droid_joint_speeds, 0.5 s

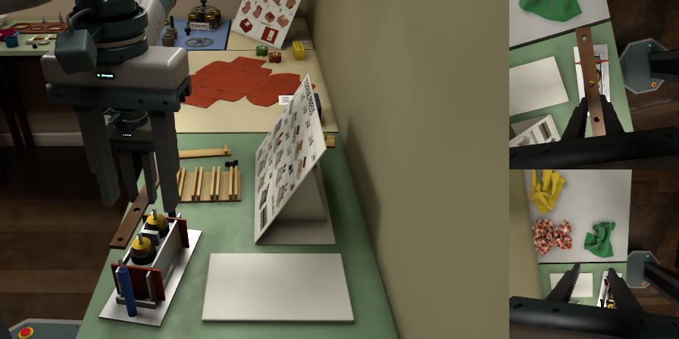R joints 110 54 -100 91 -79 95 -46, 626 -398 449, 0 0 -100, -99 13 0, 60. L joints 92 5 -110 99 89 -70 0, 513 -72 207, -1 1 -100, -100 8 1, 27. Torso joints 928. Base. Camera 780 -819 758, -5 84 -54, 100 5 -1

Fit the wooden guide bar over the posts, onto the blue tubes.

[0.00, 0.01, 0.00, 0.00, 0.00, 0.00, 0.00, 0.53, -0.05, -0.02, -0.03, -0.03, -0.05, 0.03, -0.03, 0.84, 0.000, 0.000, 0.000, 0.000]
